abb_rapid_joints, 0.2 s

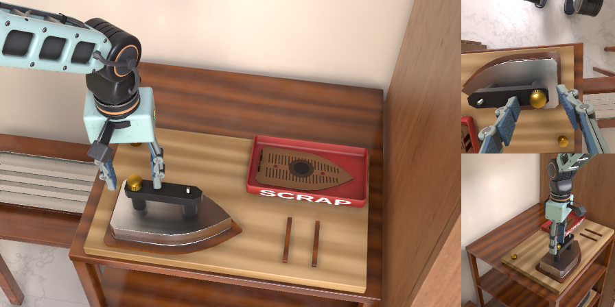R joints -7 24 -15 109 8 47 -39, 485 -39 909, 1 -1 -100, -46 89 -1, 62. Torso joints 309. Base. Camera -1 -439 1751, 56 26 -79, 43 -90 1
MoveAbsJ [-7.5,24.0,-14.8,109.2,7.7,47.4,-39.0], vmax, fine, tool0;
g_MoveTo 61.8;
Set_torso [308.7];
Set_base [0.0,0.0,0.0];

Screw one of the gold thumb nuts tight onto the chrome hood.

MoveAbsJ [-1.9,23.8,-8.1,108.8,4.0,47.6,-64.4], vmax, fine, tool0;
